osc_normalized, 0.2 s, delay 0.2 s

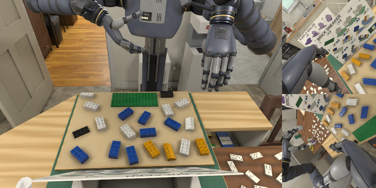R 426 4 373, -16 98 12, 34 17 -92, 96, tips 15 -12 123, 21 106 124, 4 106 125, -13 107 122, -28 104 102. L 559 224 320, 0 0 -100, -100 0 0, 96, tips 15 12 123, 21 -106 124, 4 -106 125, -13 -107 122, -28 -104 102. Base. Camera 1032 123 618, -75 -14 -65, -20 98 2

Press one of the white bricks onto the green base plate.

[0.279, -0.030, 0.035, 0.379, 0.656, -0.283, -1.00, 0.000, 0.000, 0.000, 0.000, 0.000, 0.000, 0.000, 0.000, 0.000, 0.000, 0.000, 0.000, 0.000, 0.000, 0.000, 0.000, 0.000, 0.000, 0.000, 0.000, 0.000, -1.00, 0.000, 0.000, 0.000, 0.000, 0.000, 0.000, 0.000, 0.000, 0.000, 0.000, 0.000, 0.000, 0.000, 0.000, 0.000, 0.000, 0.000, 0.000]
